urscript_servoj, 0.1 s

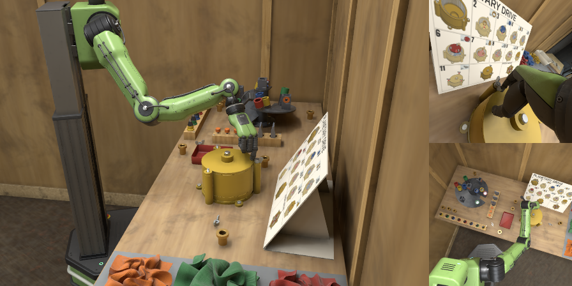R joints 24 37 83 -94 64, 523 -510 137, 0 0 -100, 24 -97 0, 24, tips 15 20 124, 15 75 125, 6 43 74, -10 40 66. Torso joints 739. Base. Camera 207 -1721 782, 15 89 -44, 98 -18 -2
servoj([0.4223, 0.6398, 1.4469, -1.6423, 1.1224])
rq_move(192)
set_thumb([0.015, 0.020, 0.124])
set_index([0.015, 0.075, 0.125])
set_middle([0.006, 0.043, 0.074])
set_ring([-0.010, 0.040, 0.066])
set_torso([0.739])
set_base([0.000, 0.000, 0.0000])

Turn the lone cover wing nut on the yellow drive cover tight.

servoj([0.4311, 0.6294, 1.4439, -1.6324, 1.0981])
rq_move(231)
set_index([0.017, 0.065, 0.124])
set_base([0.000, 0.000, 0.0001])
